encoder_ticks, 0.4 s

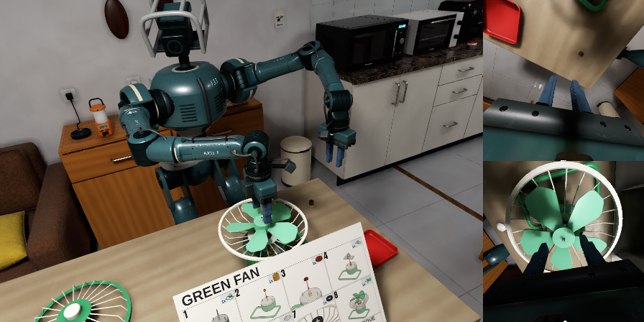R joints 91 16 -86 61 89 -93 -32, 578 -92 185, 0 1 -100, 98 -22 0, 60. L joints 114 33 -125 77 -65 76 -53, 549 236 198, 0 0 -100, -100 -5 0, 28. Torso joints 416. Base. Camera 1121 -482 759, -72 45 -52, 57 81 -9
3079,2226,1064,2743,3063,988,1686,60,3350,2429,631,2927,1308,2914,1448,28,416,0,0,2048

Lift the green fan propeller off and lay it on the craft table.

3073,2229,1062,2748,3058,995,1687,60,3349,2429,631,2926,1308,2914,1448,28,416,0,0,2048
